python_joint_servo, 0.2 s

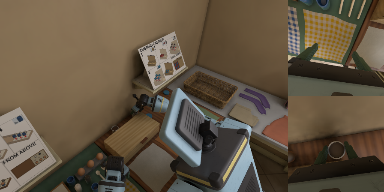R joints 110 11 -63 45 -130 73 -153, 784 -162 65, 49 2 -87, 5 -100 1, 52. L joints 95 67 -41 125 95 -115 55, 402 343 149, 0 0 -100, 0 -100 0, 110. Torso joints 339. Base. Camera 15 581 1141, 51 -57 -65, -75 -67 0
right.servo_j([1.913, 0.197, -1.093, 0.790, -2.261, 1.266, -2.672])
right.gripper.move(0.052)
left.servo_j([1.658, 1.175, -0.724, 2.183, 1.664, -2.006, 0.954])
left.gripper.move(0.110)
torso.move(0.339)
base.move(0.000, 0.000, 0.000)

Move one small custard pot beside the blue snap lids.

right.servo_j([1.908, 0.248, -1.087, 0.842, -2.249, 1.281, -2.679])
right.gripper.move(0.047)
